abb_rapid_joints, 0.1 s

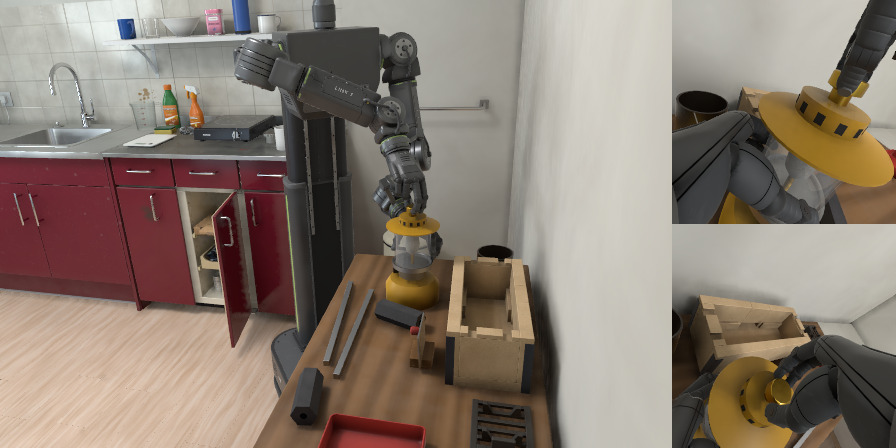R joints 97 14 -117 87 57 -58 90, 590 -5 223, 0 -1 -100, 100 2 0, 26, tips 12 23 104, 21 61 106, 4 61 105, -8 34 50, -18 33 45. L joints 14 4 -40 85 137 46 -45, 586 2 120, 68 -57 -46, -65 -76 -1, 74, tips 13 3 105, 18 -84 105, 4 -83 105, -10 -80 102, -23 -79 90. Torso joints 816. Base. Camera 1563 -506 624, -88 30 -37, 34 94 -5
T_ROB_R: MoveAbsJ [97.1,13.7,-117.4,87.4,57.3,-58.1,89.5], vmax, fine, tool0;
T_ROB_R: g_MoveTo 25.5;
T_ROB_R: Set_thumb [11.7,22.9,104.0];
T_ROB_R: Set_index [20.8,61.4,105.6];
T_ROB_R: Set_middle [4.3,60.5,104.9];
T_ROB_R: Set_ring [-7.9,33.7,49.6];
T_ROB_R: Set_little [-17.7,32.9,44.8];
T_ROB_L: MoveAbsJ [14.5,4.2,-40.4,84.6,136.5,45.8,-45.2], vmax, fine, tool0;
T_ROB_L: g_MoveTo 74.1;
T_ROB_L: Set_thumb [13.2,3.1,104.6];
T_ROB_L: Set_index [17.7,-84.3,105.5];
T_ROB_L: Set_middle [4.0,-82.8,105.3];
T_ROB_L: Set_ring [-9.6,-79.7,102.4];
T_ROB_L: Set_little [-22.6,-78.7,90.3];
Set_torso [816.0];
Set_base [0.0,0.0,0.0];

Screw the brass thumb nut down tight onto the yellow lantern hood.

T_ROB_R: MoveAbsJ [96.9,20.1,-117.7,86.6,67.9,-36.9,51.3], vmax, fine, tool0;
T_ROB_R: g_MoveTo 25.3;
T_ROB_R: Set_thumb [11.9,23.4,104.0];
T_ROB_R: Set_index [20.7,60.7,105.5];
T_ROB_R: Set_middle [4.4,60.2,104.7];
T_ROB_R: Set_ring [-8.0,34.0,49.0];
T_ROB_R: Set_little [-17.2,32.9,44.2];
T_ROB_L: MoveAbsJ [14.4,4.2,-40.4,84.2,136.4,45.6,-44.9], vmax, fine, tool0;
T_ROB_L: g_MoveTo 59.4;
T_ROB_L: Set_thumb [9.9,-13.8,105.6];
T_ROB_L: Set_index [17.4,-80.6,106.6];
T_ROB_L: Set_middle [3.7,-76.1,105.3];
T_ROB_L: Set_ring [-10.5,-77.3,102.8];
T_ROB_L: Set_little [-23.6,-80.6,89.0];
Set_base [0.0,0.2,0.0];
